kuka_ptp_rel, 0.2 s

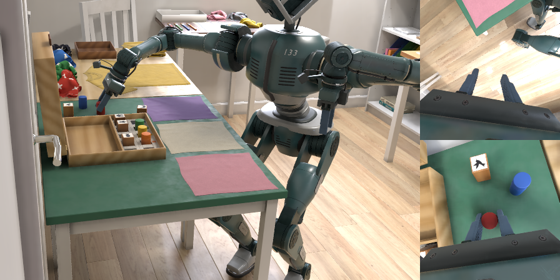R joints 121 102 -126 111 -122 68 55, 396 -559 791, 40 -30 -87, -62 -79 -1, 31. L joints 129 70 -109 116 -70 101 -34, 368 315 955, 0 0 -100, -98 -17 0, 50. Torso joints 249. Base. Camera 1737 826 1525, -76 -50 -41, -57 82 6

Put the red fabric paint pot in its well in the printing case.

R: GRIP(28.4)
